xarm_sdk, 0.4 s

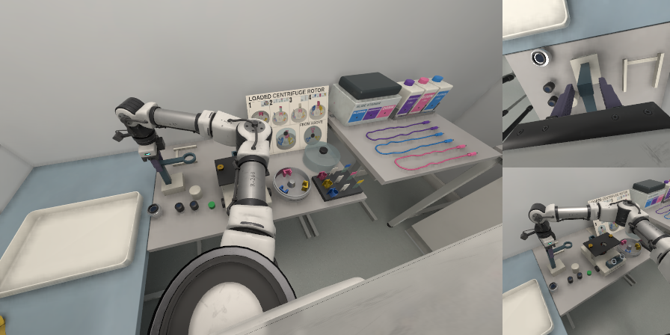R 773 185 942, 1 6 -100, 100 -1 1, 46. Base. Head -17 50. Camera 243 -23 1454, 61 -19 -77, -30 -95 0
arm.set_servo_cartesian([773.0, 184.5, 941.5, 179.6, -3.3, 89.6])
arm.set_gripper_position(358)
base.move(0.0, 0.0, 0.0)
head.move(-17.3, 50.4)

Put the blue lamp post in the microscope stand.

arm.set_servo_cartesian([773.1, 184.7, 932.5, 179.6, -3.4, 89.6])
base.move(0.0, -0.1, 0.0)
head.move(-17.2, 50.4)
